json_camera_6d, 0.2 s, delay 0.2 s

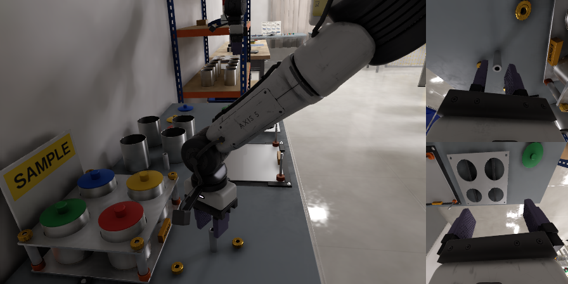R 101 -399 1188, 5 90 42, 0 -42 91, 94. L -1 171 571, 6 91 42, -78 -22 58, 34. Base. Camera 471, -5 -90 -42
{"right": {"position": [0.101, -0.399, 1.188], "rotation": [-0.998, 0.048, 0.026, 0.004, -0.423, 0.906], "gripper": 0.094}, "left": {"position": [-0.001, 0.171, 0.571], "rotation": [-0.623, 0.360, -0.694, -0.780, -0.223, 0.584], "gripper": 0.034}, "base": [0.000, 0.000, 0.000]}

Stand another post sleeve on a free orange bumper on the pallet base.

{"right": {"position": [0.101, -0.400, 1.188], "rotation": [-0.998, 0.048, 0.026, 0.004, -0.423, 0.906], "gripper": 0.094}, "left": {"position": [0.002, 0.202, 0.585], "rotation": [-0.623, 0.360, -0.694, -0.780, -0.222, 0.585], "gripper": 0.034}, "base": [0.000, 0.000, 0.000]}
